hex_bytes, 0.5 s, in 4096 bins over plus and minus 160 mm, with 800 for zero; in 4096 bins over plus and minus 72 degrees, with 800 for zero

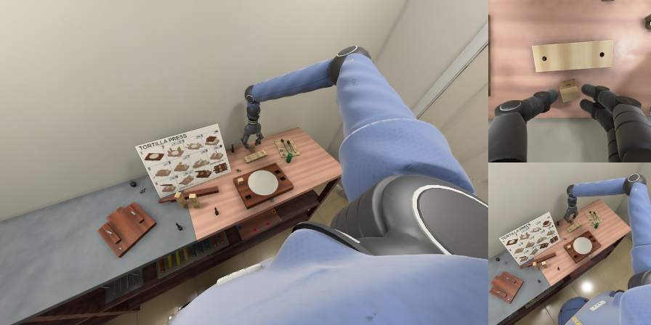R 53 763 823, 0 100 -1, -94 0 -35, 40, tips 0 -32 176, 15 30 178, -15 31 178. Base. Head -30 49. Camera 1701, 0 76 65, 100 0 0

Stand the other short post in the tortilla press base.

8007FE804800800800E4A8008957FC8007647F98007727FA800800800800800
